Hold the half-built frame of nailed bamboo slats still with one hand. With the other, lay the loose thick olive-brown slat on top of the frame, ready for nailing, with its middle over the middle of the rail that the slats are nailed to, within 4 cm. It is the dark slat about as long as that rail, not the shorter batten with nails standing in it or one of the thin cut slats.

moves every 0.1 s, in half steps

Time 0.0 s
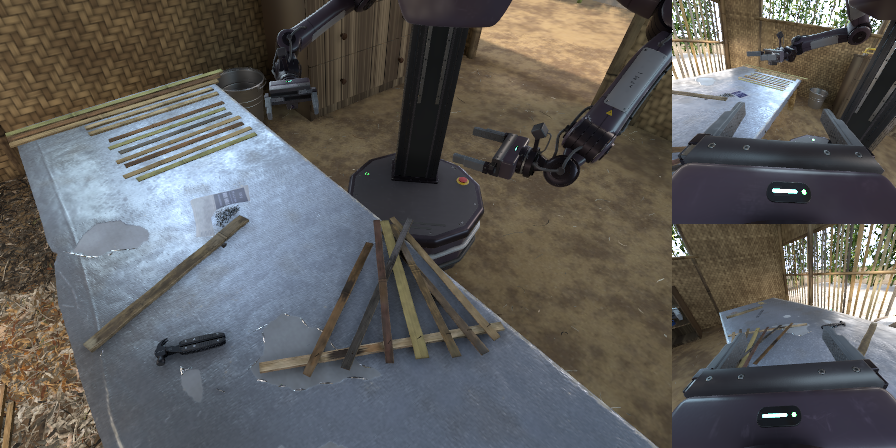C545 R474639484514507401401505487110e520598592 L578642454418507557557494582110e673575463

R501498502500500500460 L501498502500500500460
R494498496502502499460 L500498496501496497460
R485496485506504499460 L501494487502490495460
R475492472510506498500 L502492475502484490460
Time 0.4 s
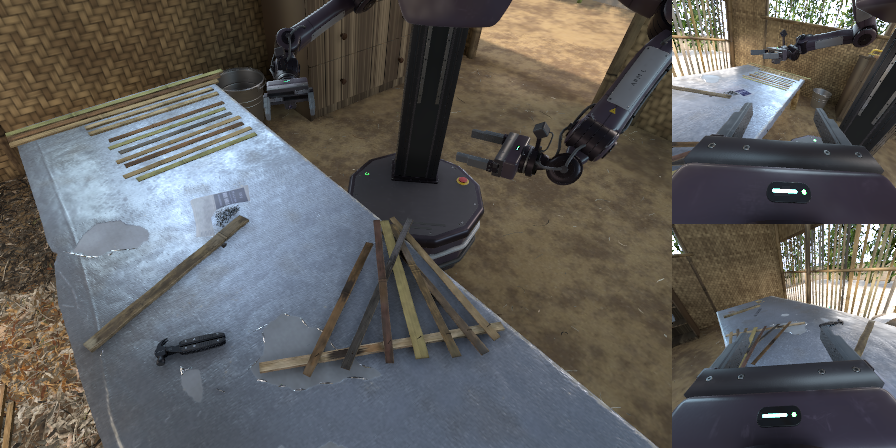C545 R472639481512510401401506489096e520599591 L578641452416509553553491585082e674575464

R466490462512508497460 L505490465504478485460
R459488456514510498500 L505486456505472482460
R455486452516512497500 L506486454505470482460
R454486450518512497500 L507486451505470482460
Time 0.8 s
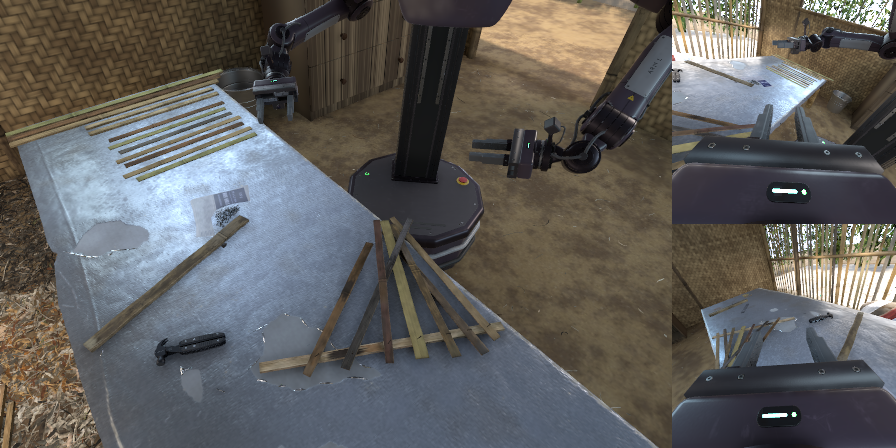C545 R462636471505521402400509497063e516603588 L579638442408519535532482593024e681573470

R452486449518512497500 L507486451505470482469
R452486449518512497500e455524467 L507486451505468481500
R454486450518512497500e452522464 L507486451507468480500
R454486450519512498500e445518463 L507484451507470482500
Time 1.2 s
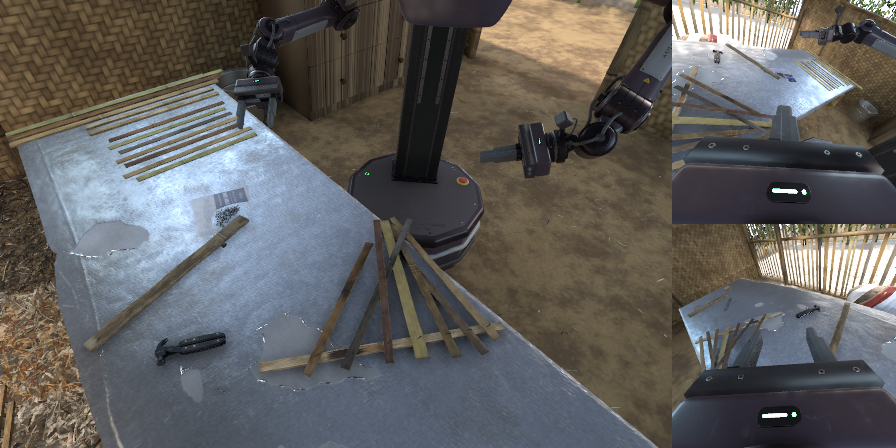C545 R452633459497535406401512508063e506608581 L581635430406532514506474596000e687570475

R454486450519512498500e439514459 L509486450505470482500
R453486453518512497500 L510486452505468481500
R453486453518512497500 L511486454505468481500
R455488452518510497500 L512486451505470481500
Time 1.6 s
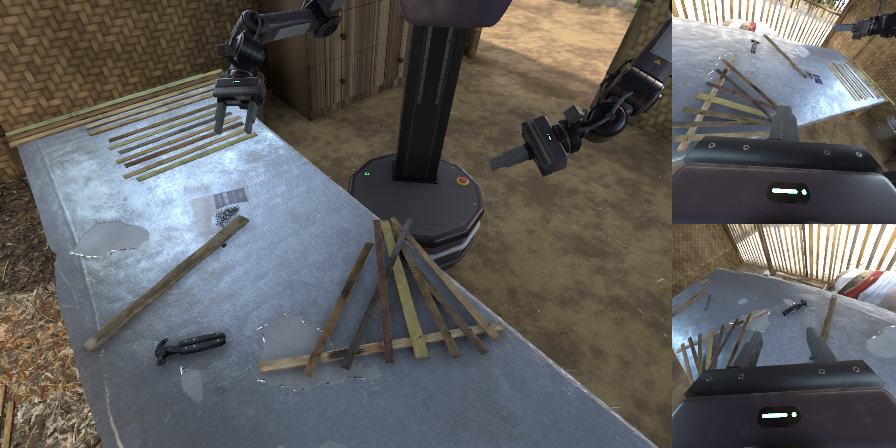C545 R441630448490548413402512518063e491610571 L583633419411545493479472593000e690567478

R455488452518510497500 L512486451507470482500
R454486450518512497500 L512486451507468482500
R457484451518512497500 L512486453505468481500
R456484454518512497500e435478430 L513484455505470481500
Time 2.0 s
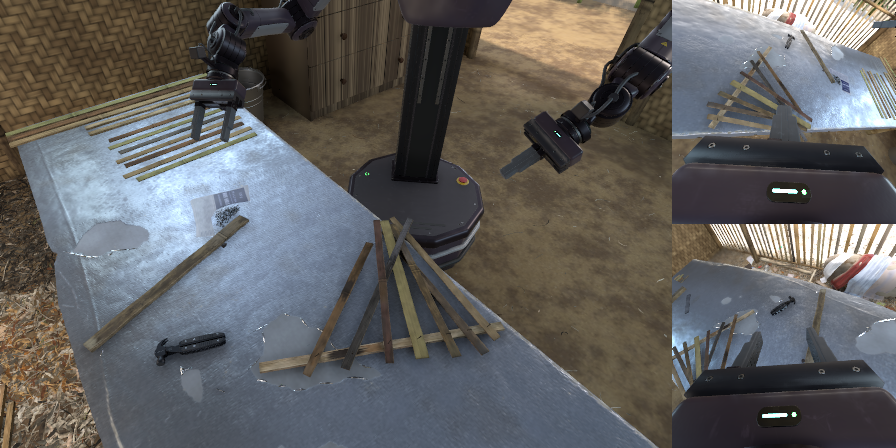C545 R432628438485559420404512527063e474606559 L585630409421557478456472585000e690565477

R456484454518512497500 L513484455507470480500
R455484452519512498500 L513486455507470480500
R455484452519512498500 L515486454505470482500
R456484454516510497500 L517486453505468482500
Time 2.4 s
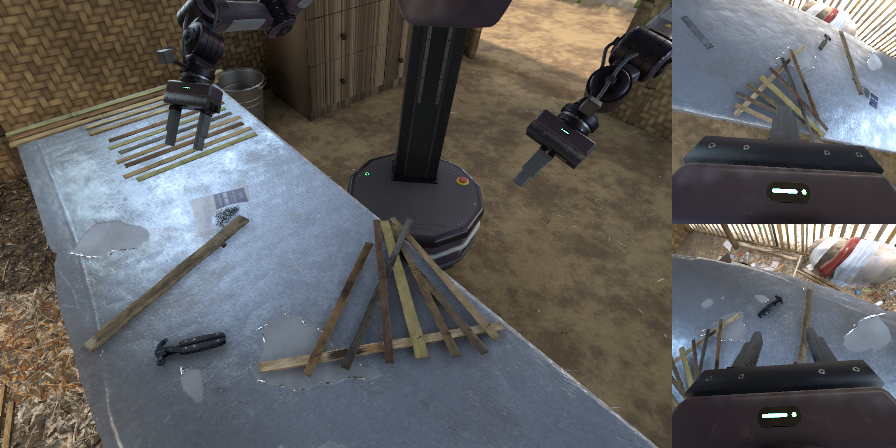C545 R420625425479571433408510538063e461598542 L589627398439570462431477569000e687563473

R456484454516510497500e463456414 L516486456507468480500
R456484454518512497500e474458404 L516482456507470480500
R456482454518512497500e483458401 L516484456505470481500
R456480454516512497500e495458398 L518484455505468481500
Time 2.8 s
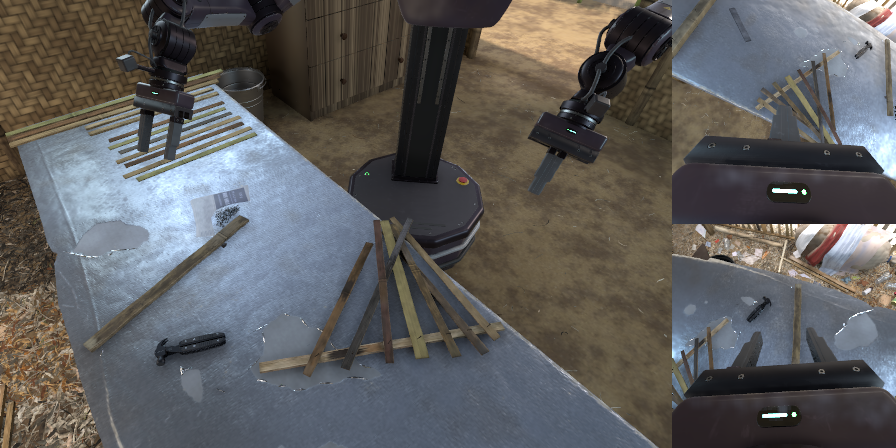C545 R410622415476580445412506547063e454589522 L592624387461579454414486549000e681560465

R456478454516512497500 L519484457507468480500
R461480454516510497500 L516484461505472482500
R467482458514510498500 L515486465506474484500
R473482468513508499500 L514488472504478485500
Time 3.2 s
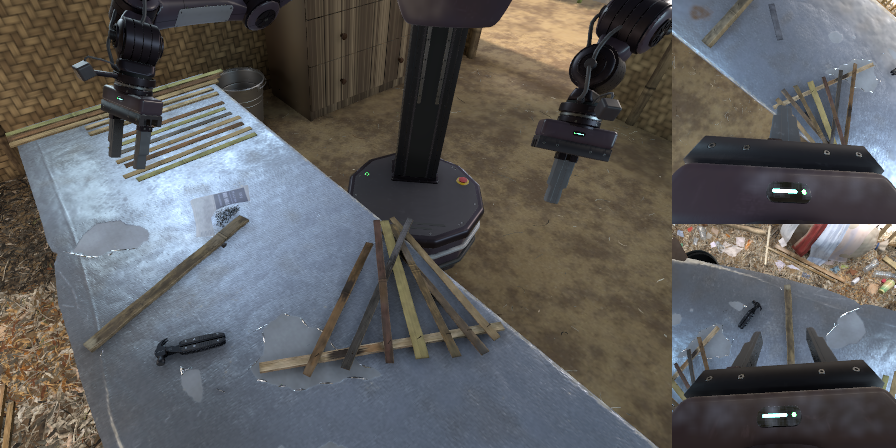C545 R401619405474587458416502555063e456577501 L595621378482586451404496529000e670556456

R481484476509506501500 L509490481502484488500
R492490486504504500500 L507494491501490493500
R498494496 L506496498
hold
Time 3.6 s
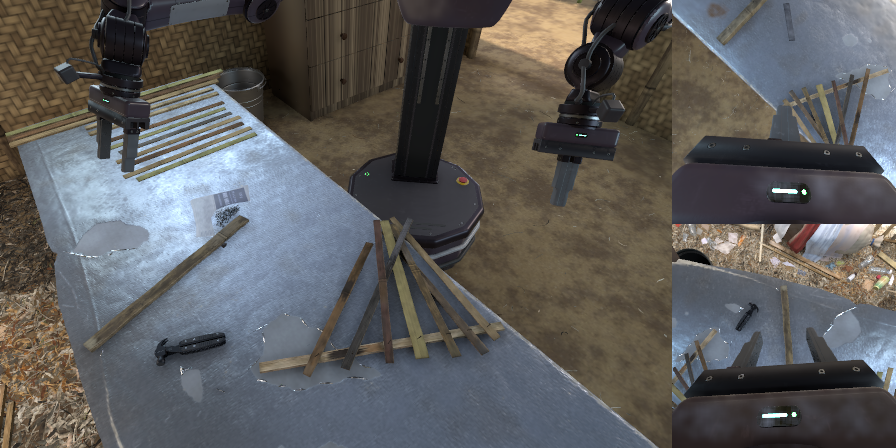C545 R398618402474589462418500557063e458571493 L596620376489587451403501523000e664555453

hold
hold
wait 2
R507496506 L502498504
R507494506
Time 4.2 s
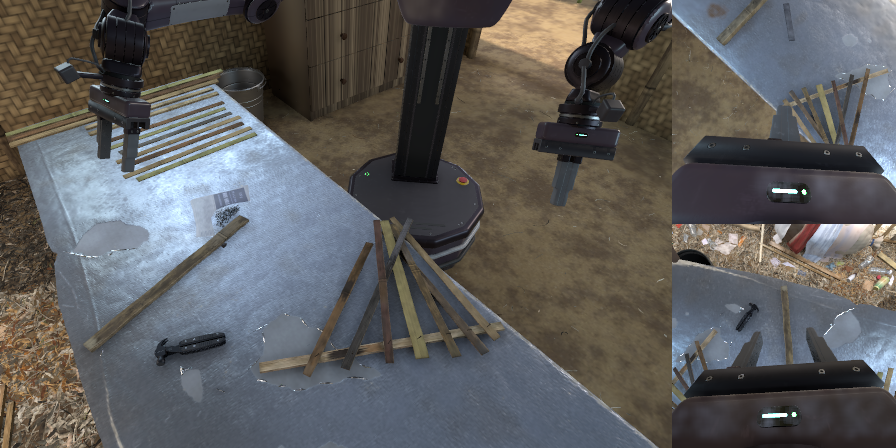C545 R398618402474588461418500557063e458571494 L596620376489587451403500523000e664555453

hold
hold
hold
R505498502
R503504503e504508494 L501504502e497502497
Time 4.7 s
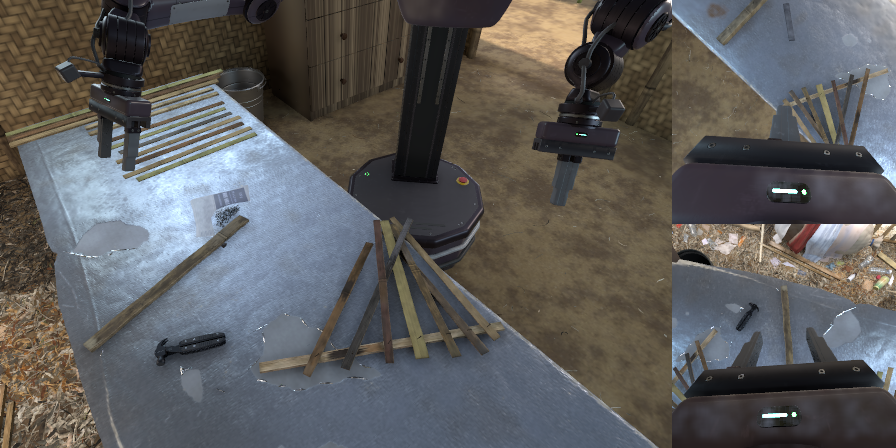C545 R399618402474588461418500557063e458571494 L596620376489587451403500523000e664555453

R503512503e504516494 L501514502e497510497
R503522503e502522495 L501522502e497524497
R503526503e502528495 L503530503e497532499
R502534504e502534495 L503536503e497538499
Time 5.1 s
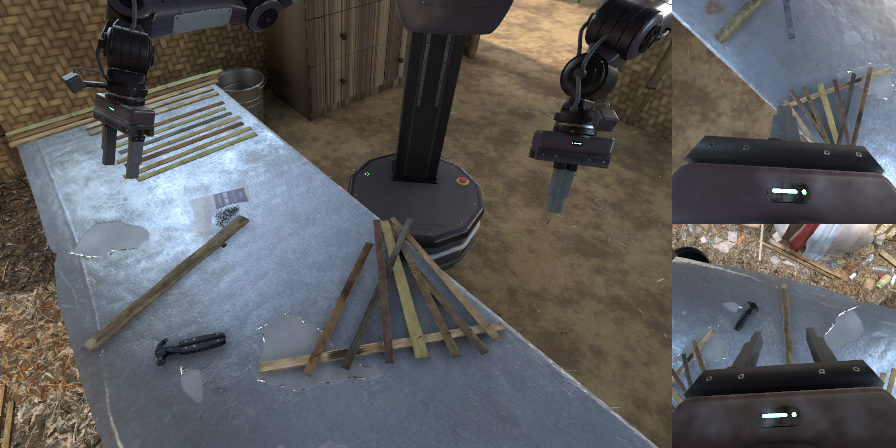C545 R399623403474588461418500557063e458577494 L596625376489587451403500523000e664559453

R503540503e502540495 L503542501e497544497
R503548503e503544497 L501550502e495548498
R503544501e503542497 L501548502e495546498
R503540501e502540495 L501542502e497544499
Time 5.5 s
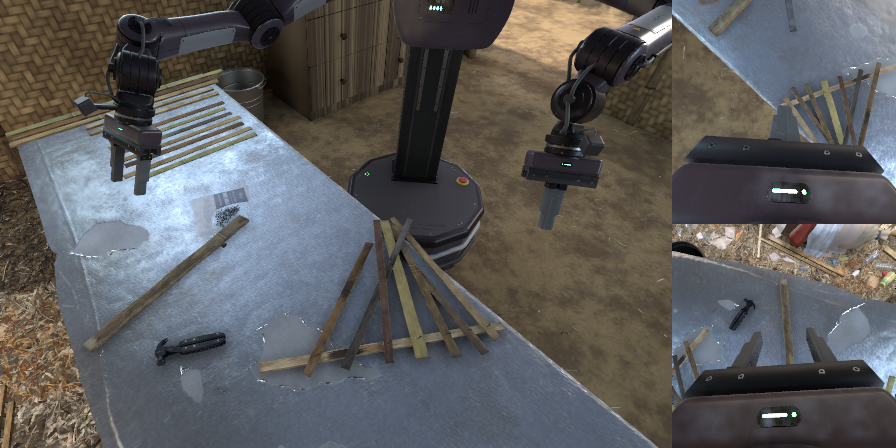C545 R399633402474588461418500557063e458586494 L596635376489587451403500523000e664569453

R503542503e502540495 L503542503e497544499
R503540503e503540497 L503540503e497544499
R502534504e503538497 L501536502e495540498
R503532503e502536495 L501534502e495538498
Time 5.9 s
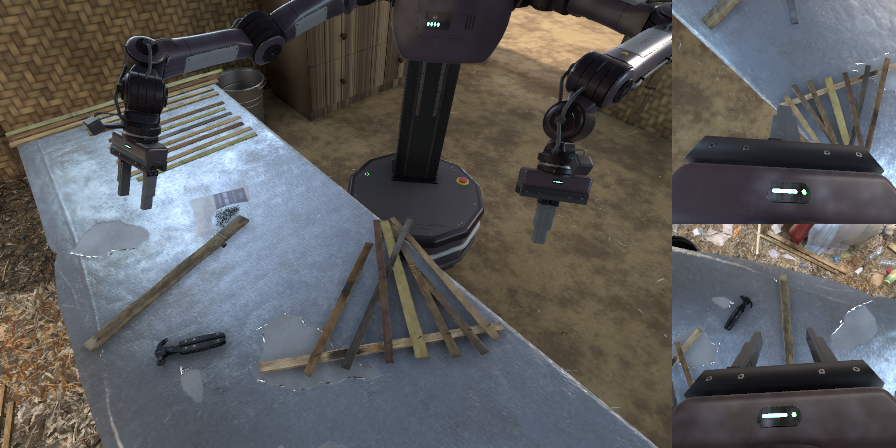C545 R399643402474588461418500557063e458595494 L596645376489587451403500523000e664578453

R503538503e502538495 L501538502e497542497
R502540504e503540497 L503542501e497544497
R502538504e503536497 L503540501e497540497
R503530503e502532495 L501532502e497536497
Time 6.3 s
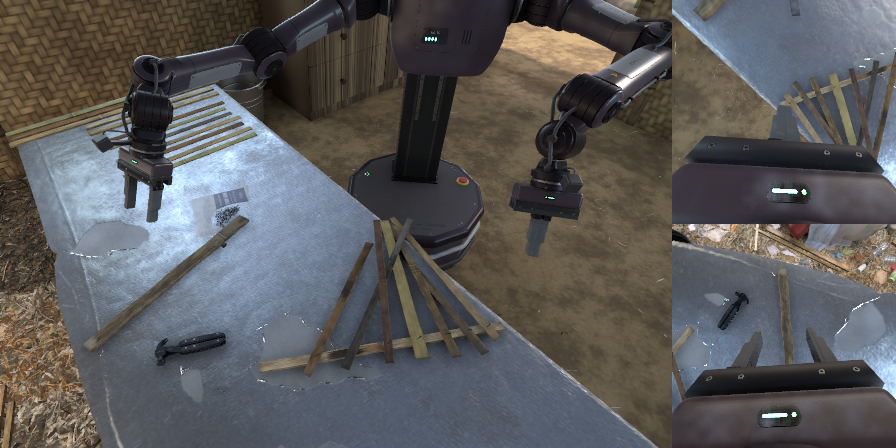C545 R399651403474588461418500557063e458604494 L596653376489587451403500523000e664587453

R503530503e502534495 L501530502e497536497
R503536503e502538495 L501536502e497540497
R503538501e502538495 L503540501e497542497
R503538501e502540495 L503542501e497544497
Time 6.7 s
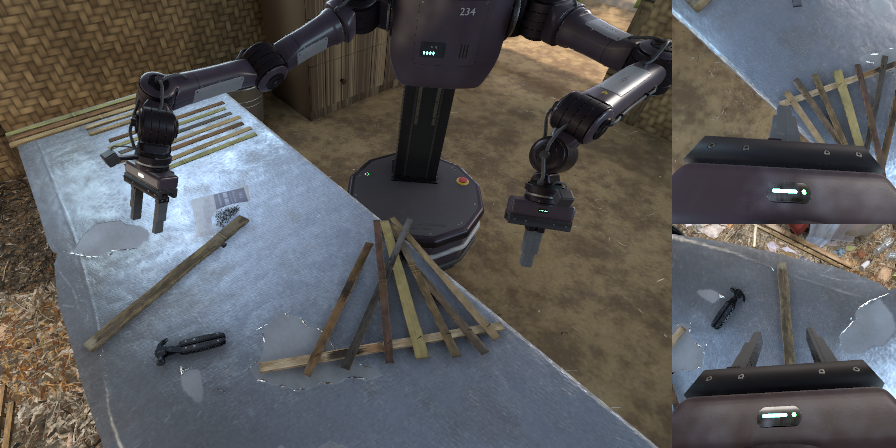C545 R399659403474588461418500557063e458613494 L596661376489587451403500523000e664595453

R503538503e503542497 L501540502e497544497
R503540503e503540497 L501542502e497544497
R501536502e502536495 L501538502e497540497
R501538502e502540495 L503540501e497542499
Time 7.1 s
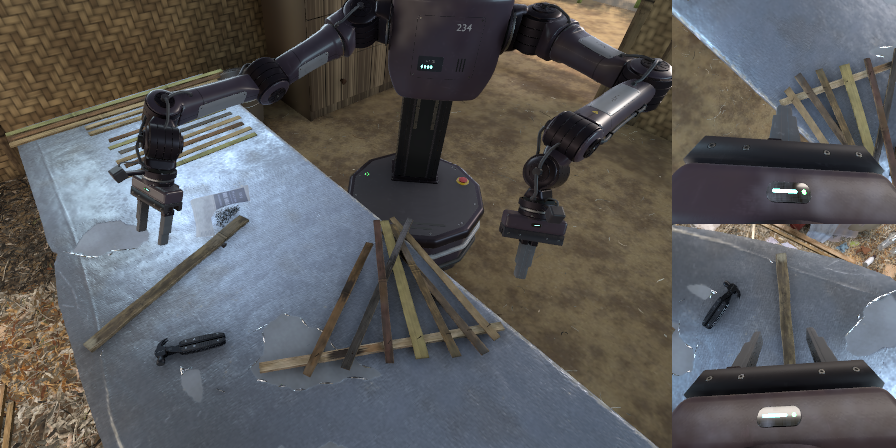C545 R399668403474588461418500557063e458622494 L596671376489587451403500523000e664605453

R503538503e503542497 L501540502e497544499
R503536503e501538497 L501538502e497542499
R503536501e501538497 L501536502e497540497
R501540502e503540497 L501540502e497544497
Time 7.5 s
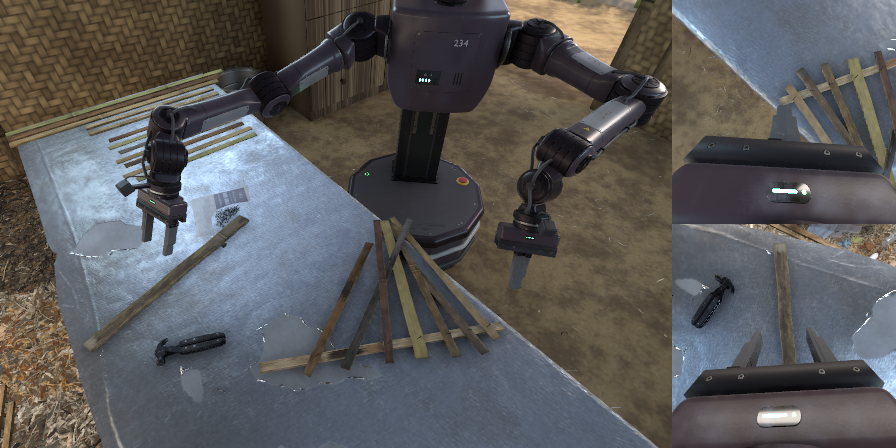C545 R399679403474588461418500557063e458631494 L596680376489587451403500523000e664614453

R503538501e503538497 L501540502e497542499
R503532503e501536497 L503534501e497538499
R503532503e501536497 L502534499e497538499
R501532502e501536497 L500534500e497538497
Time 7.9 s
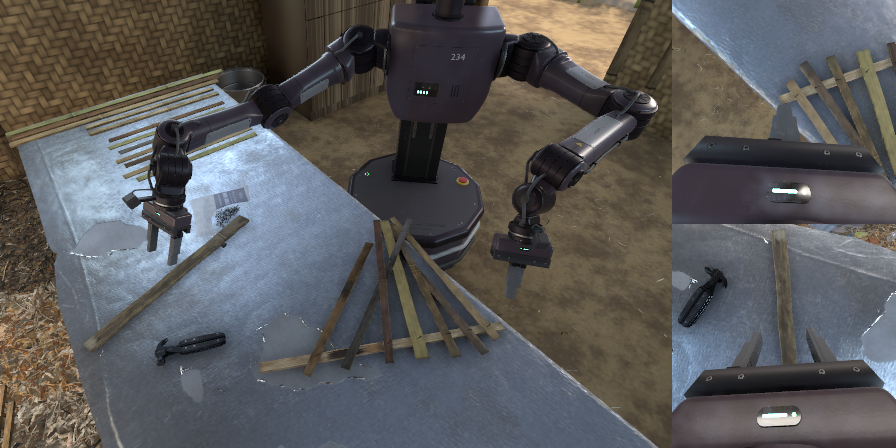C545 R399687403474588461418500557063e458640494 L596689376489587451403500523000e664623453

R501530502e502534495 L501530502e497536499
R503520503e502528495 L501520502e497530499
R503510501e500516496 L503512501e497518499
hold
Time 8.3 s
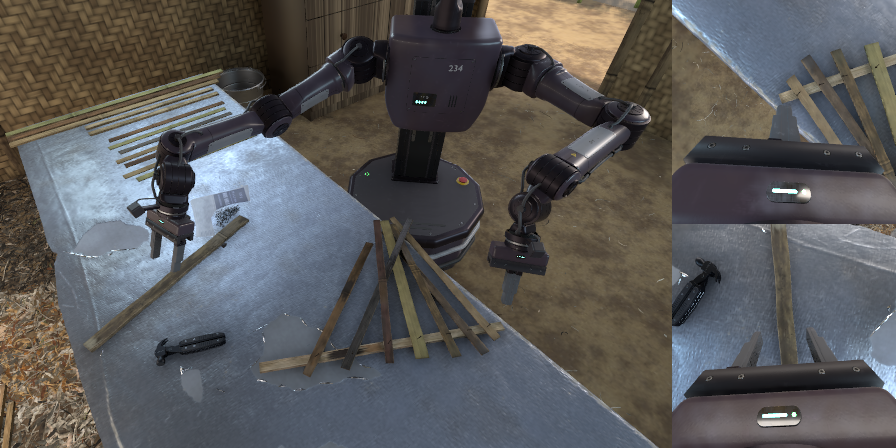C545 R399692403474588461418500557063e458646494 L596694376489587451403500523000e664629453

L501502502
hold
hold
hold
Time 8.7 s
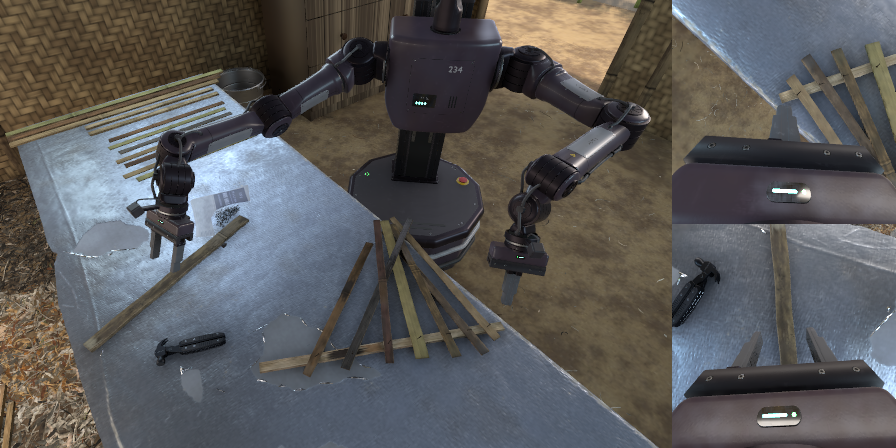C545 R399692403474588461418500557063e458646494 L596694376489587451403500523000e664629453

L498506475
R503498503 L494514450
L494528457
L498536475499498503500
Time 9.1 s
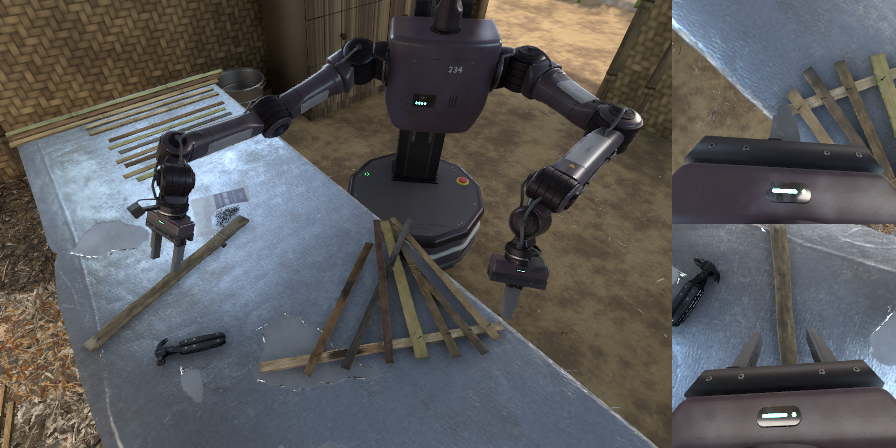C545 R399693403474588461418500557063e458646494 L595697369489587451403500523000e659630451

L500534489
L501526497
L501520502
L501516502
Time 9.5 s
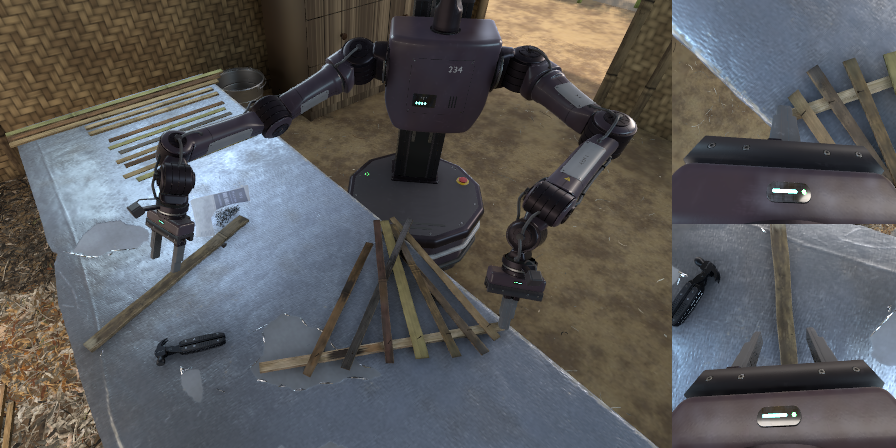C545 R399693403474588461418500557063e458646494 L595705367488587451403499522000e658633450

hold
L501504502
hold
hold
R498538501
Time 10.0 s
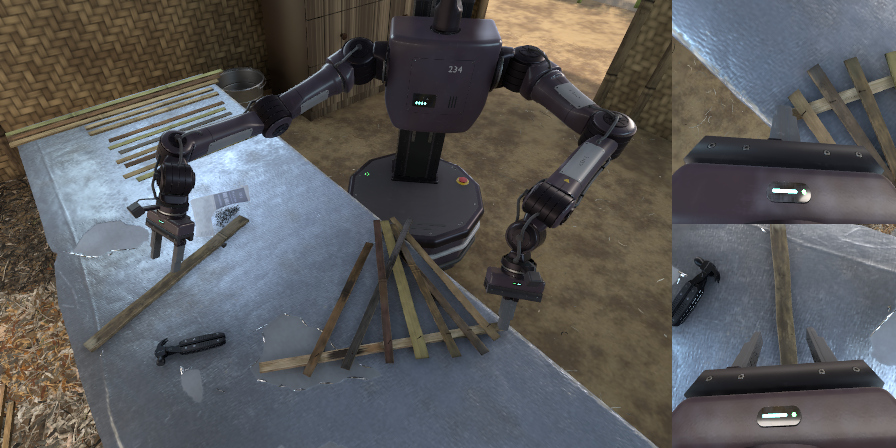C545 R399693403474588461418500557063e458646494 L595705367488586451402500522000e658633450

R494576501
R496570502
R501538502
R503514501
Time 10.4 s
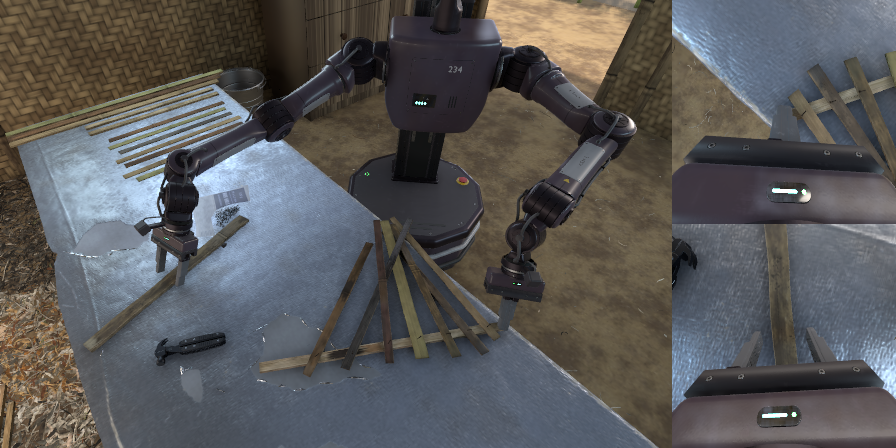C545 R398707403474588461418500557063e459650494 L595705367488586451402500522000e658633450

R501504502
hold
R503496501501498502460
R503496501501498502460
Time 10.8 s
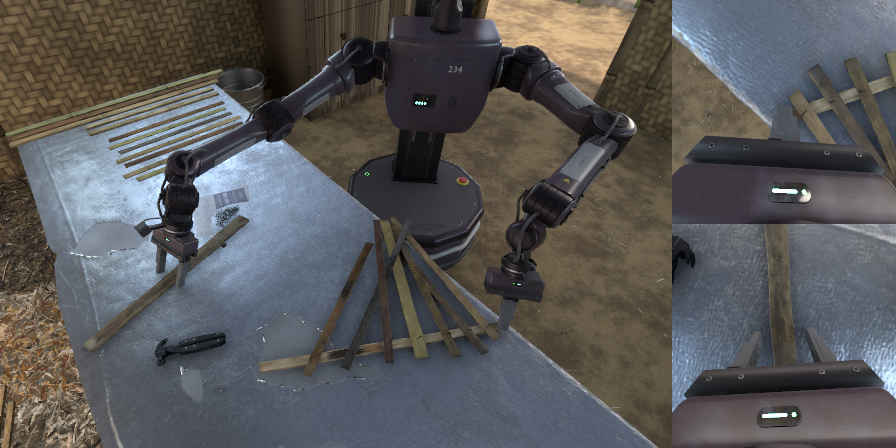C545 R398707402473588461417500556063e459650494 L595705367488586451402500522000e658633450

R503498501500500500460
hold
R503498503498500501460
R503496503498500501460
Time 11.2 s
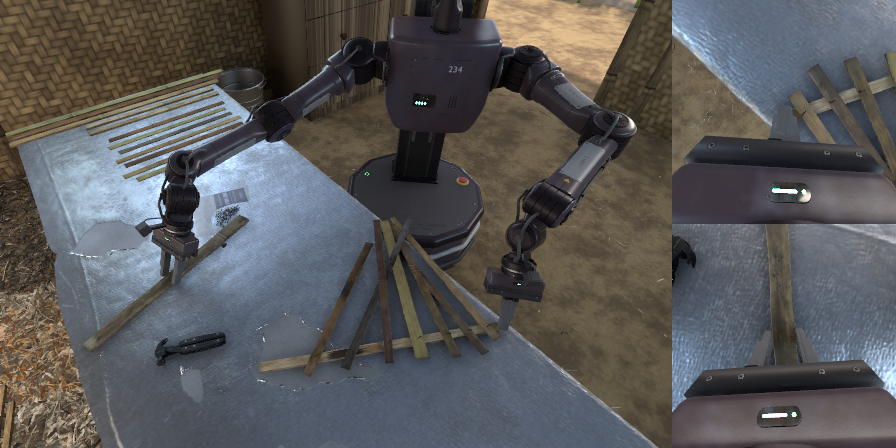C545 R398707403473588461417500556033e459650494 L595705367488586451402500522000e658633450

R501498502500500500490
R501498502500500500490
R503496501500500500490
R503484501
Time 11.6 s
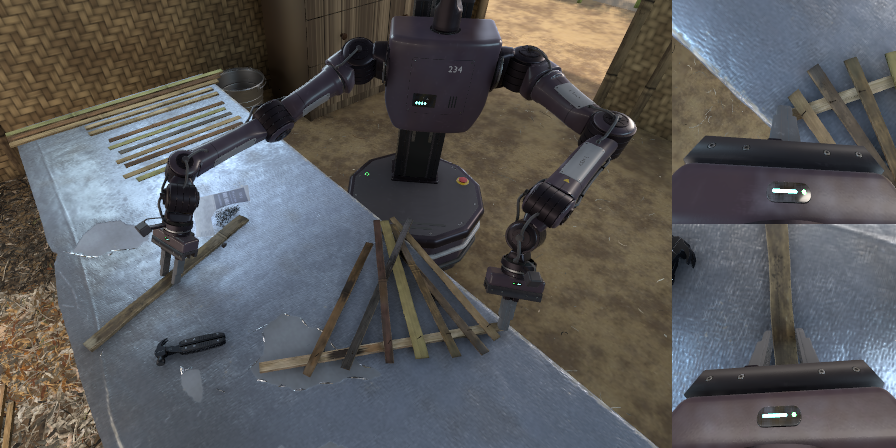C545 R398707403473588461417500556033e459650494 L594705367488586451402500522000e658633450

R503468501
R501450502
R502440504
R503442501
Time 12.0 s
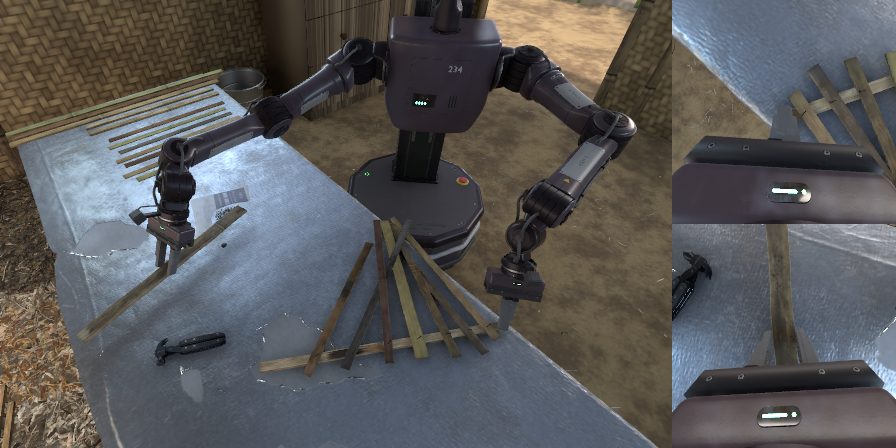C545 R398696403473588461417500556033e458647494 L594705367488586451402500522000e658633450

R503454501
R503474501
hold
hold
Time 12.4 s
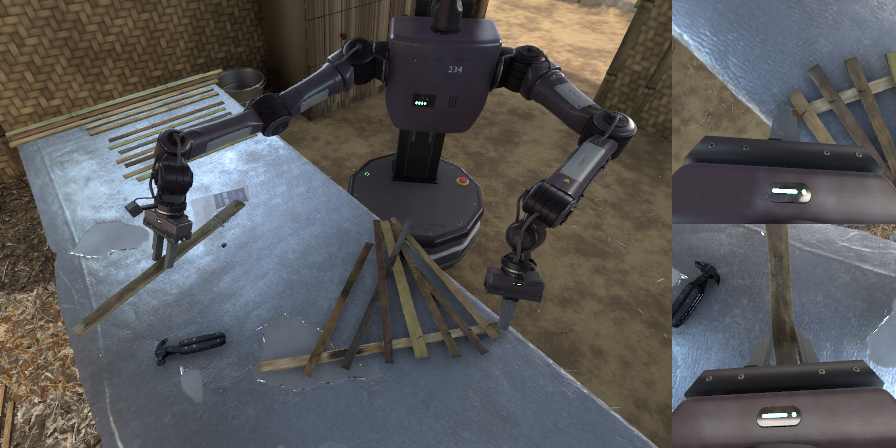C545 R398692402473588461417500556033e458645493 L594705367488586451402500522000e658633450

hold
hold
hold
hold
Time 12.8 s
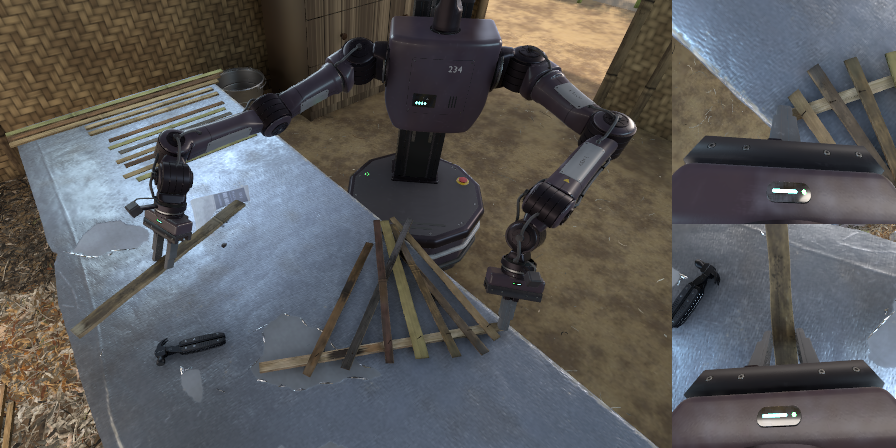C545 R398692402473588461417500556033e458645493 L594705367488586451402500522000e658633450

R501496502
hold
hold
hold
R522496495500504500500
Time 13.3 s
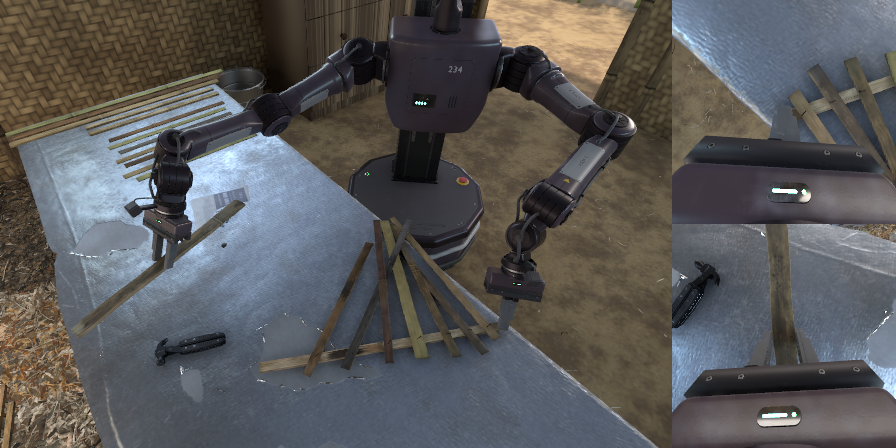C545 R397692402473588461417500556033e458645493 L594705367488586451402500522000e658633450

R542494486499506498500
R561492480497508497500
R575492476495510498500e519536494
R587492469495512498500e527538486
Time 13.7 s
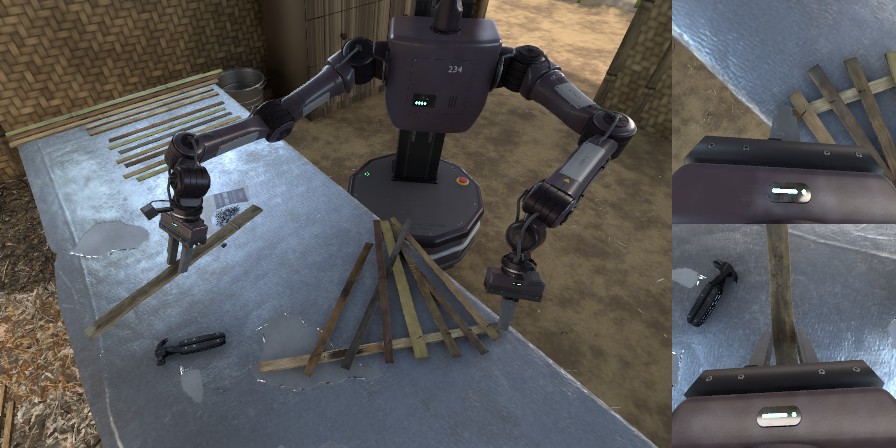C545 R407691399472588461420502561033e460651493 L594705367488586451402500522000e658633450

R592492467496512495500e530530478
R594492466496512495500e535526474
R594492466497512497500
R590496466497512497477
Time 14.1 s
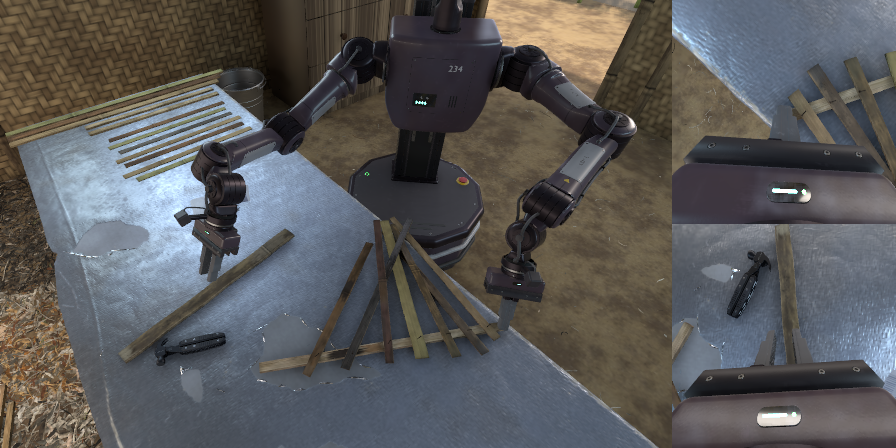C545 R430689390471587461428507569023e467657488 L594705367488586451403499522000e658633450

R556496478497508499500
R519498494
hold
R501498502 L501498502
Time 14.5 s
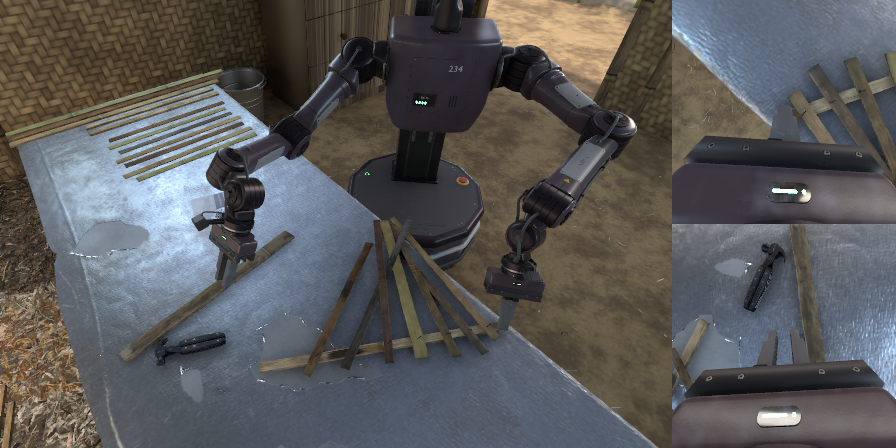C545 R437689387470587461430508571011e470659486 L594705367488586451403500522000e658633450

hold
hold
hold
hold
R492506506503498503540 L501502502
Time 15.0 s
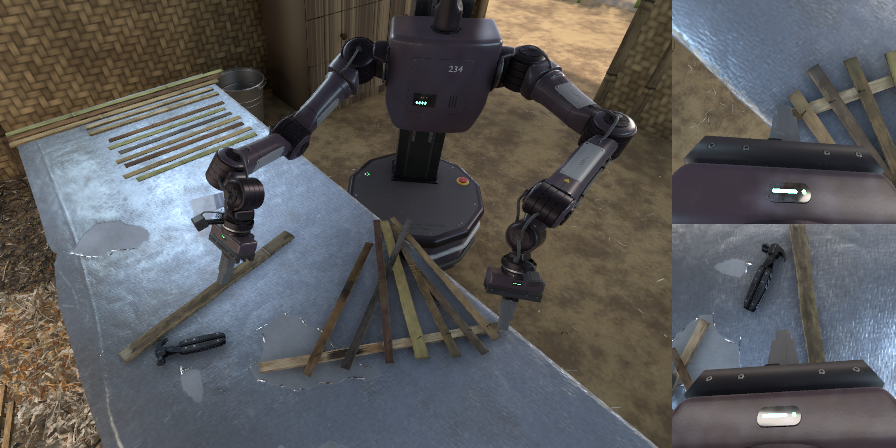C545 R437689387469587461430507571000e470658486 L594705367488586451403499522000e658633450

R477520512506494504540 L501506502
R462534518509492505540
R453544522509494505540
R459538520503496503540
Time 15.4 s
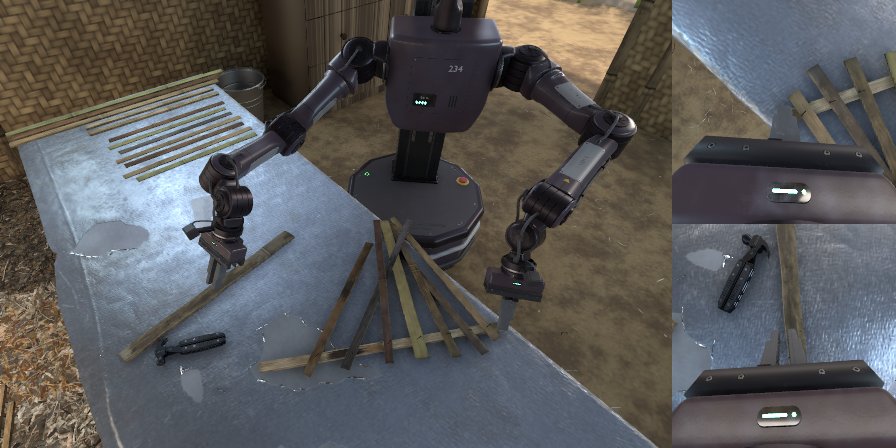C545 R429697390468588465427501568012e467657489 L594705367488586451402499522000e658633450

R470526515503496501540
R486512508501498502538
hold
R503496501500500500500
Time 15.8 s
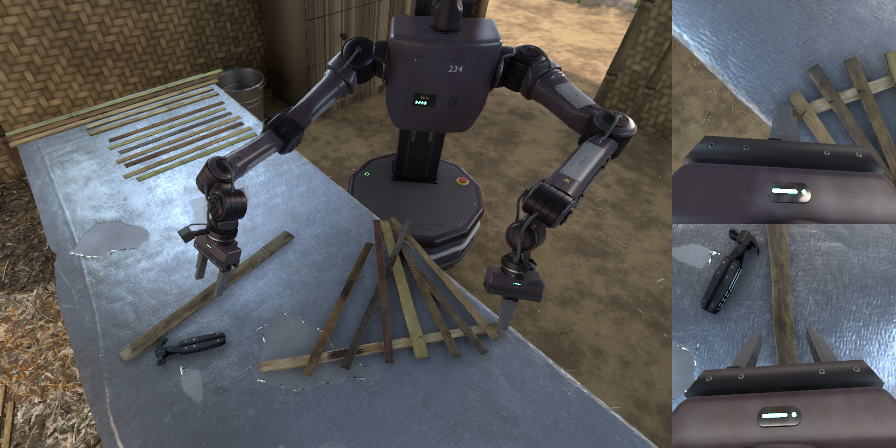C545 R425701392468588465426500567064e465658491 L594705367488586451402500522000e658633450

R501498502
R503514501
R503530501
R501528502
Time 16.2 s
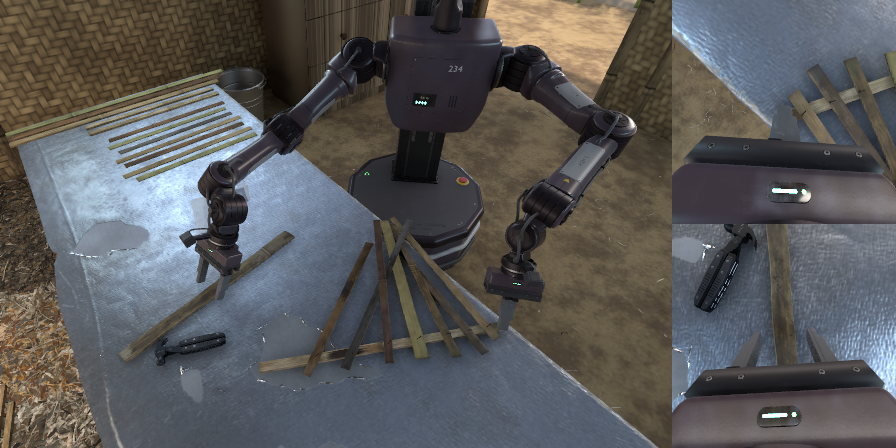C545 R425704392469588465426500567064e466659491 L594705367488586451402500522000e658633450

R501516502
R501506502
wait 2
R503498501500500500460
R503498501500500500460
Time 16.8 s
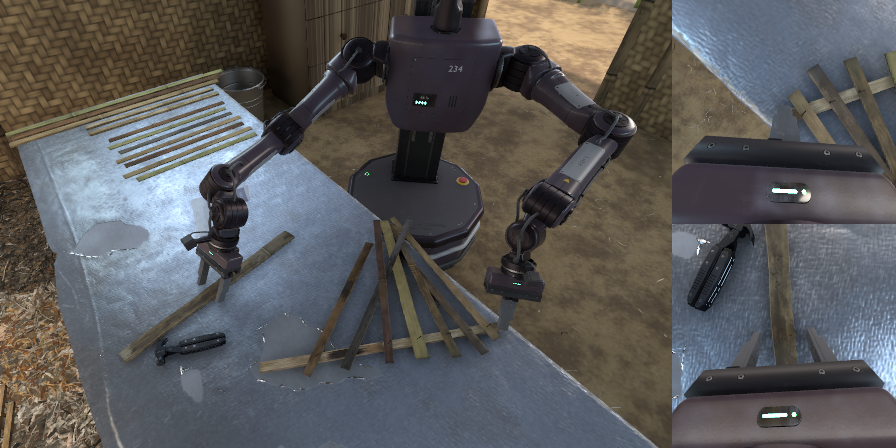C545 R425707392469588465426500567064e466659492 L594705367488586451402500522000e658633450

R503498501500500500460
R501496502500500500460
R501496502500500500460
R500498500500500500467
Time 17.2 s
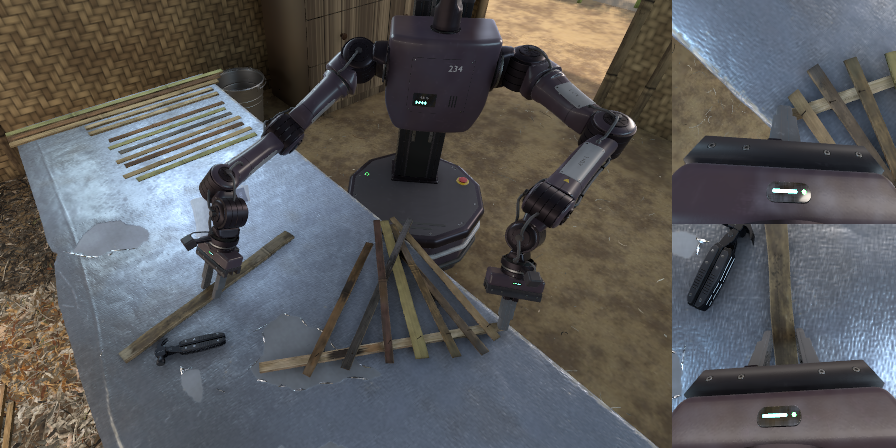C545 R425707392469588465426500567033e466659492 L594705367488586451402500522000e658633450

R502494499
R503484501
R501470502
R501452502
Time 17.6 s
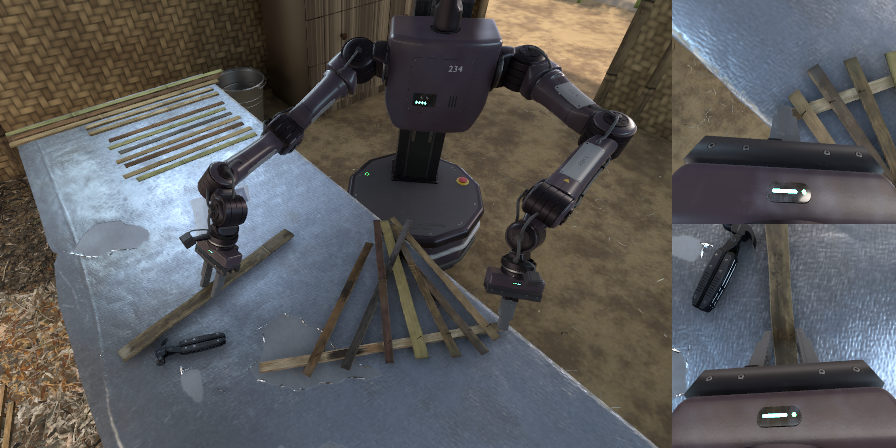C545 R425705392469588465426500567033e465658491 L594705367488586451402500522000e658633450

R503440501
R503442501
R503454501
R503476501
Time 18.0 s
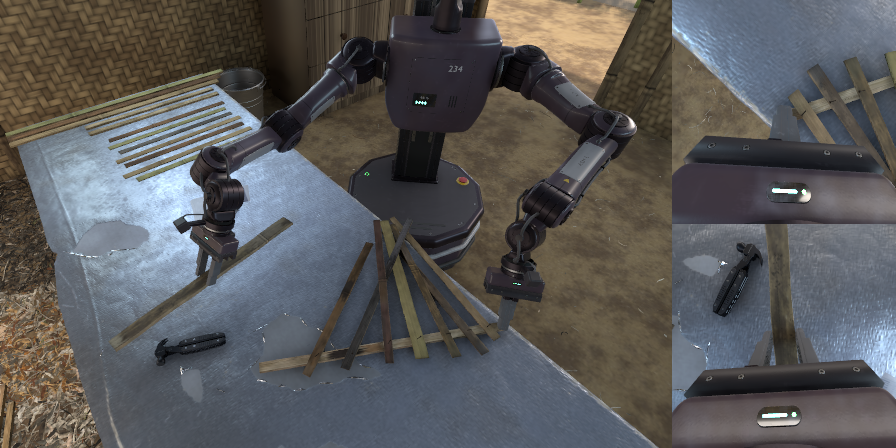C545 R425692392469588465426500567033e465654489 L594705367488586451402500522000e658633450

R503490501
hold
hold
R520496496498504501500
